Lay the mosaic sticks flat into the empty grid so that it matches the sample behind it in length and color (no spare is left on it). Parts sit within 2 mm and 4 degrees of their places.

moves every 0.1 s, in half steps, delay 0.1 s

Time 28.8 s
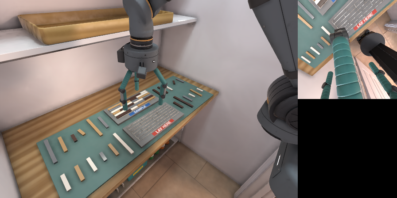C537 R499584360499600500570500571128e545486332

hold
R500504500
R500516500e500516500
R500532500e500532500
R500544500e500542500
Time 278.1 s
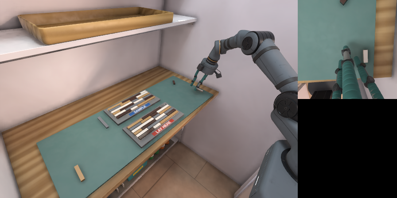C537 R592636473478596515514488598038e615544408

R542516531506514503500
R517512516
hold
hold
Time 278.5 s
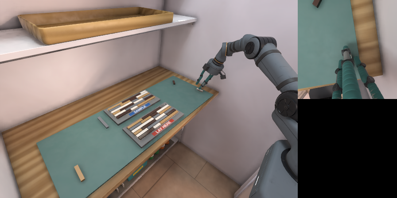C537 R602639481477595521525485596038e622549410

hold
hold
R497514503500502500500
R495528506500504500500
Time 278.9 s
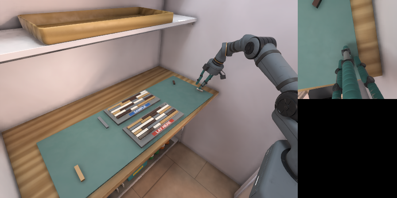C537 R602639481477595521525485596038e621549410

R496530504
R499520501
R501512501
R500508500500500500490
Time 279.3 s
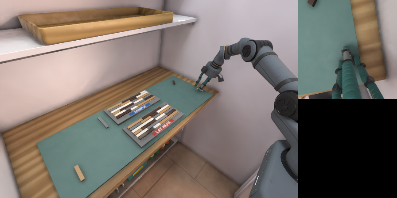C537 R601644482478595521526485595038e620553411

R501506499
R503504497500500500475
R504500496
R503500497
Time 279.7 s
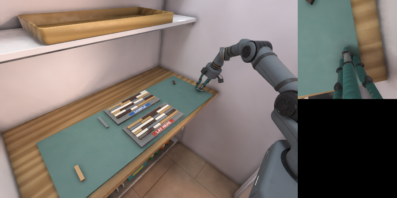C537 R602646481478595521526485595026e621553411

hold
hold
hold
R500498489e508492494
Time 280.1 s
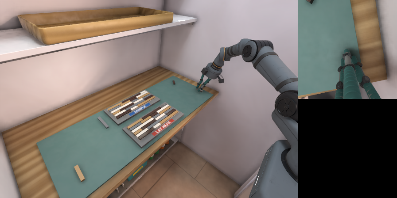C537 R602646481478595521526485595019e621553411

R499494477e510474487
R502494466
R499498460
R499502463
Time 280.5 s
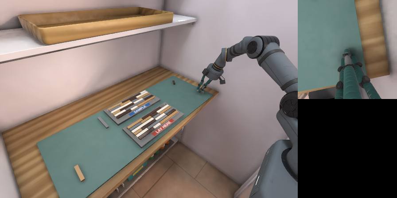C537 R602645475478595522526484595019e623548409

R499504472499500499517
R498502487
R496500499
R496498504499500501500
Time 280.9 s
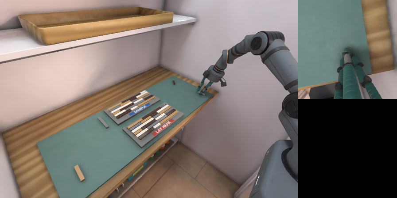C537 R602645471478595522526484595029e623543406

R499498501
R500488500
R500478500
R500472500497506497500
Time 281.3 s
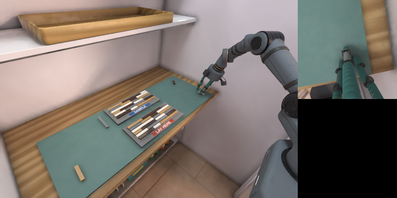C537 R601644471478595521526485595036e623543406

R501474499496512493500
R501482501493520490503
R503488503490526490500
R506494503488528489500
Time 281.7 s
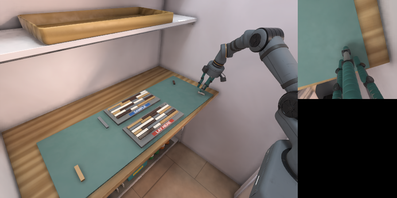C537 R602639471485597519537487592038e620539405

R507498501487528488500
R503500500488526489500
R501502501488526489500
R501502501487528490500
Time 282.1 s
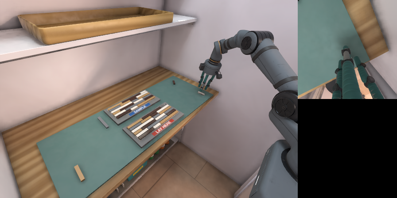C537 R602638471495599512554492584039e614543408

R503504500486526492500
R503506500489520495500
R501506501493514496500
hold
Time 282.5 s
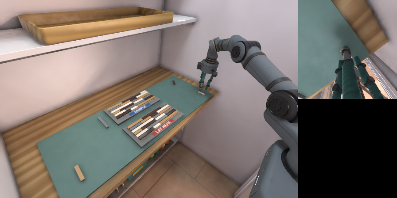C537 R603639471502600503568497573039e609554411

hold
hold
R504518496
R507536493
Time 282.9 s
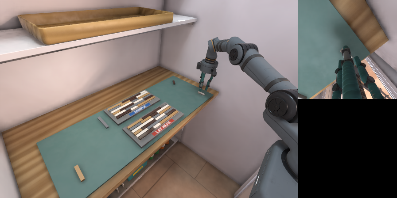C537 R603639471503600502569496572039e608557412

R506532497
R500518500501498501480
R497508500
R499502499500500500500
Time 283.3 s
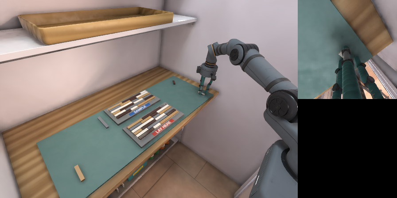C537 R604646471502600503568497573036e609557412

hold
R500500500
hold
hold
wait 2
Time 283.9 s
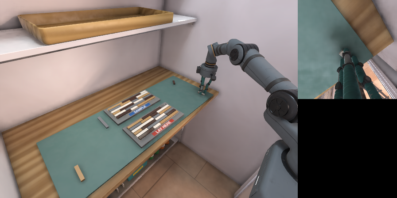C537 R604646470502600502569497573024e609557412

R499490499
R496478499
R487460493500492500500
R474452487499484501500
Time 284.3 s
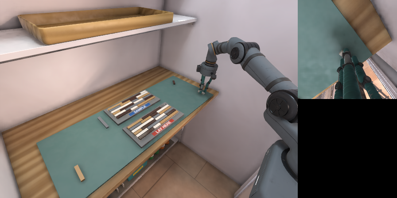C537 R603642470502600503568497573024e609555412

R458460474496474502500
R444476466494468500500
R438488466496464499500
R438494466494464500500
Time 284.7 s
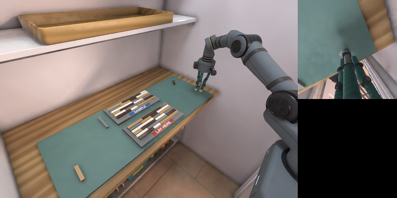C537 R593635465501600501551498586024e604547409

R441496466494464500500
R442498465494464500500
R440500465496464502500
R438500466496464499500
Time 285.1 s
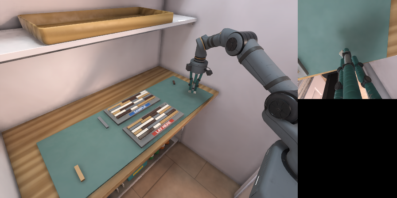C537 R580634457502600498525502597024e597544405

R440500468496464499500
R441500466496466499500
R440500465496466499500
R441500466496464499500
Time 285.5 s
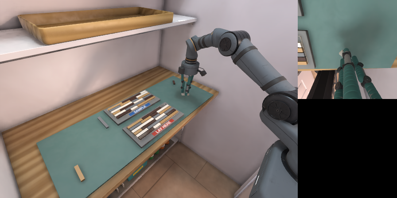C537 R566634450504600496498504600024e588543402

R438500466496464499500
R441502466496464499500
R441502466497464497500
R440502468497464497500
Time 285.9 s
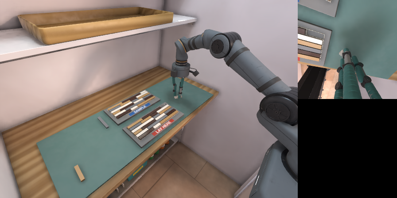C537 R553634442506600494471508595024e578544399

R440502468497464497500
R441504466499464499500
R441506466499466499500
R442508468497466497500
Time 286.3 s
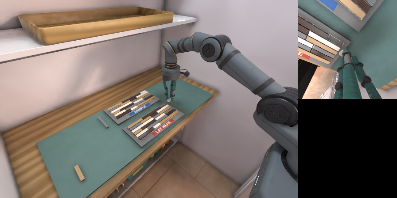C537 R540635435510599495446510583024e568546394

R455514477498474496500
R470520485500482497500
R487512493
R497504497500498503500
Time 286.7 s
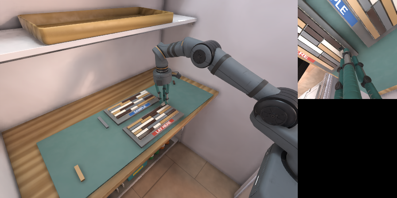C537 R531638430514599496432512572024e559550390

hold
hold
R497506503
R499514504499498499500
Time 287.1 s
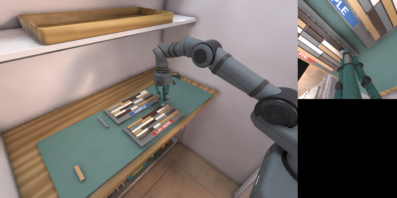C537 R531638430512599496432511572024e559550390

R500516500e500518503
R503514497
R498506496
R493502496500500503500
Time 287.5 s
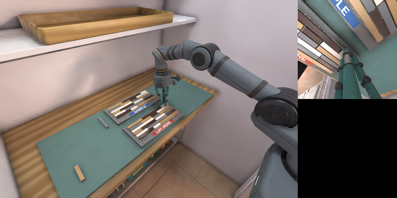C537 R531641430513599495431512571024e559553391

R494502497495500506500
R499504501492500509500
R497502503
R496500504500500503500
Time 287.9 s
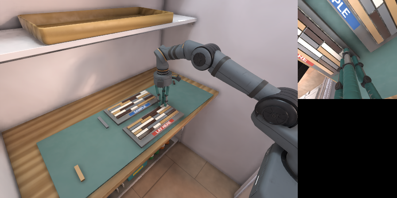C537 R530642430508599492431512571024e560554392

R499500504506500505500
R500500503512500511500
R501500501510500510500
hold
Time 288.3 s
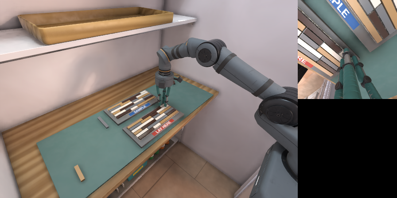C537 R530642430504600497431505572024e563549391

hold
hold
R499502501501500501511
hold
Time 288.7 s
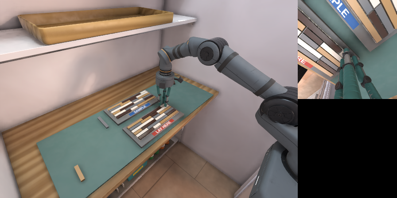C537 R530642430503600497431504572024e564548391

hold
hold
R500500500
R500490500
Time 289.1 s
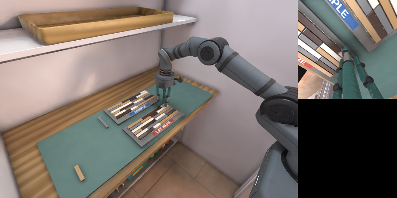C537 R530642430503600498431504572035e565547391

R501484501
R503488500
hold
hold
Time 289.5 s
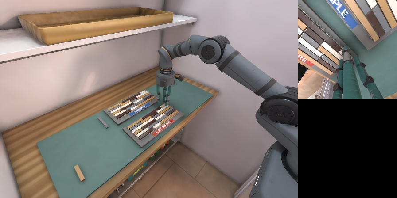C537 R530639430503600498431503572035e565546391

R496466493500506503515
R492430482500512508500
R492422471503520514500
R490434463503526517500
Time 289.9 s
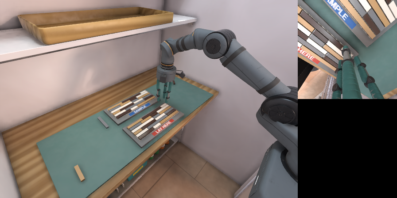C537 R529630427498600498435500576043e567540388

R489458462503528517500
R489480462505528518500
R489492462505528518500
R490494463506528517500
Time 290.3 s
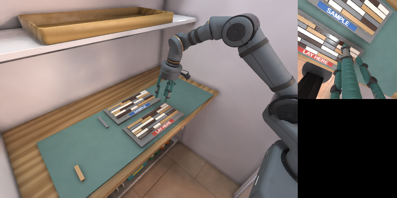C537 R527622419484599505454488588050e577526380

R489496462509528517500e530472460
R489498462509528517500e529474458
R492498462509528517500e521478460
R492498465510528515500
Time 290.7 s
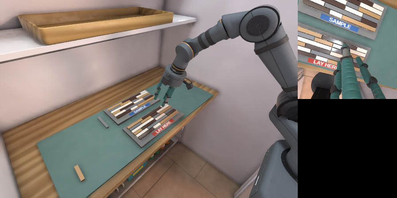C537 R525621411473595516476477594050e583519371

R492498468512528514500
R492500468510526512500
R492500471507522510500
R494498480506516508500
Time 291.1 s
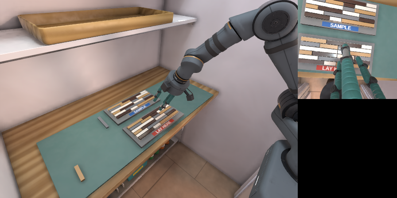C537 R523621403468590530498468595050e585516362

R497500489504510504500
hold
hold
hold
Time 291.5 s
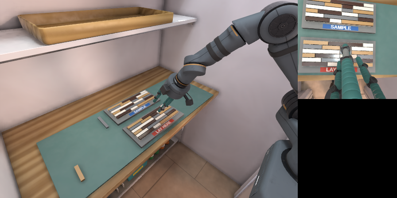C537 R522621401468588534504466594050e586517359

hold
hold
hold
hold
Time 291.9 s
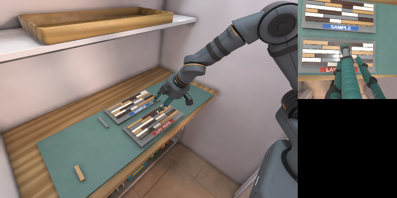C537 R522621401468588534504466594050e586516359

hold
hold
hold
hold
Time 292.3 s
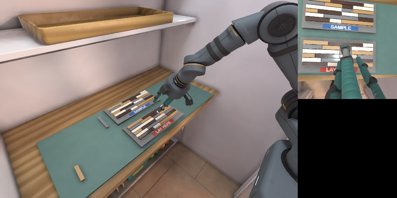C537 R522621401468588534504466594050e586516359

done
